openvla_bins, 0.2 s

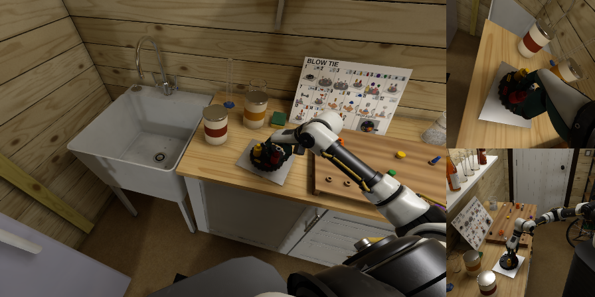R 198 27 731, 2 67 74, -75 -48 45, 36, tips 15 21 124, 24 72 126, 6 72 125, -10 40 65, -22 39 59. Base. Head -21 48. Camera 1548, 0 -67 -75

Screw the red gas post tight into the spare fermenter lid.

129 128 129 128 86 81 69 127 132 128 128 125 128 128 125 128 128 128 128 128 128 128 128 128 128 128 128
